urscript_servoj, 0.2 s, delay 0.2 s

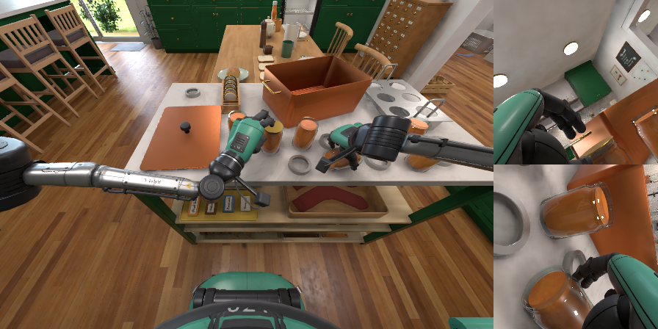R joints 97 74 -101 132 34 -76 45, 475 -290 45, 11 -49 -87, 97 24 -1, 79, tips 15 0 124, 24 94 126, 6 93 125, -10 40 66, -21 39 59. L joints 83 40 -107 124 -44 -63 111, 498 -52 116, 76 -44 -48, -42 24 -88, 28, tips 15 -25 125, 24 -68 126, 6 -68 125, -10 -40 66, -21 -39 59. Torso joints 214. Base. Head 0 43. Camera 150 0 416, 61 0 -79, 0 -100 0
servoj([1.6969, 1.2930, -1.7675, 2.3093, 0.5932, -1.3222, 0.7875]) # right
rq_move(46) # right
set_thumb([0.015, 0.000, 0.124]) # right
set_index([0.024, 0.094, 0.126]) # right
set_middle([0.006, 0.093, 0.125]) # right
set_ring([-0.010, 0.040, 0.066]) # right
set_little([-0.021, 0.039, 0.059]) # right
servoj([1.4566, 0.6941, -1.8752, 2.1671, -0.7633, -1.1059, 1.9457]) # left
rq_move(182) # left
set_thumb([0.015, -0.025, 0.125]) # left
set_index([0.024, -0.068, 0.126]) # left
set_middle([0.006, -0.068, 0.125]) # left
set_ring([-0.010, -0.040, 0.066]) # left
set_little([-0.021, -0.039, 0.059]) # left
set_torso([0.214])
set_base([0.000, 0.000, 0.0000])
set_head([0.0015, 0.7517])

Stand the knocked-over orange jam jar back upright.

servoj([1.6718, 1.2861, -1.7793, 2.2990, 0.5604, -1.3061, 0.8060]) # right
rq_move(83) # right
set_thumb([0.015, 0.008, 0.124]) # right
set_index([0.024, 0.088, 0.126]) # right
set_middle([0.006, 0.085, 0.125]) # right
set_ring([-0.010, 0.040, 0.065]) # right
rq_move(181) # left
set_thumb([0.015, -0.026, 0.125]) # left
set_index([0.024, -0.067, 0.126]) # left
set_ring([-0.010, -0.040, 0.065]) # left
set_little([-0.021, -0.039, 0.060]) # left
set_base([0.000, 0.000, -0.0001])
